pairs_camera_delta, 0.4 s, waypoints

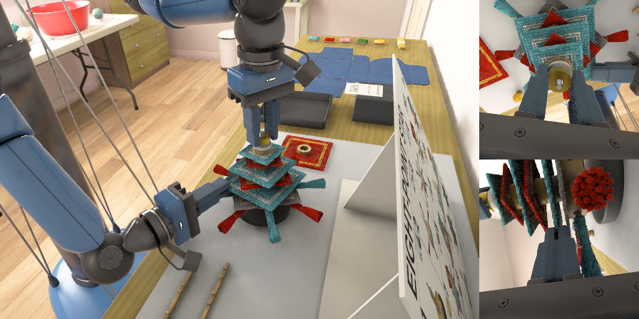R -35 52 597, 74 -44 52, 6 80 59, 3. L 39 -44 547, 6 80 59, -85 35 -39, 27. Base. Camera 473, -6 -80 -59

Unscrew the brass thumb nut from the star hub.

R: position x=+0 y=-1 z=+0 rotation rx=-0.1 ry=+0.2 rz=+0.1 grip=-2 | L: position x=+0 y=-1 z=+0 grip=+11 | base forward=+0 left=+0 turn_left=+0.0
